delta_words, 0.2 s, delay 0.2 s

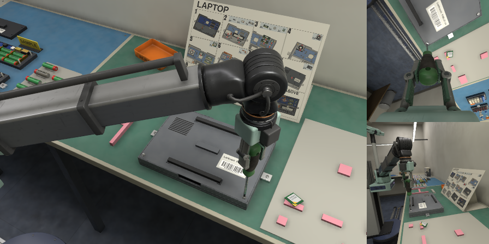R 113 614 449, 0 100 0, 83 0 56, 31. Base. Camera 820, -4 74 67, 100 6 0

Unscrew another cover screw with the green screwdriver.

R left 3 near 4 cw 67 close 9 B500500500
